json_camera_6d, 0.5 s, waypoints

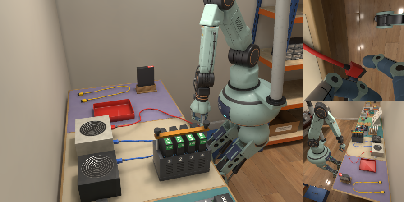R 230 121 1326, -4 87 49, 94 20 -28, 36, tips 0 28 103, 21 12 146, -22 12 146. Base. Camera 757, -2 -87 -49
{"arm": {"position": [0.230, 0.121, 1.326], "rotation": [0.339, -0.453, 0.825, 0.940, 0.196, -0.279], "gripper": 0.036, "thumb": [0.000, 0.028, 0.103], "index": [0.021, 0.012, 0.146], "middle": [-0.022, 0.012, 0.146]}, "base": [0.000, 0.000, 0.000]}

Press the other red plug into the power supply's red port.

{"arm": {"position": [0.210, 0.114, 1.330], "rotation": [0.416, -0.447, 0.792, 0.909, 0.223, -0.352], "gripper": 0.035, "thumb": [0.000, 0.028, 0.102], "index": [0.022, 0.012, 0.146], "middle": [-0.022, 0.013, 0.146]}, "base": [0.000, 0.000, 0.000]}
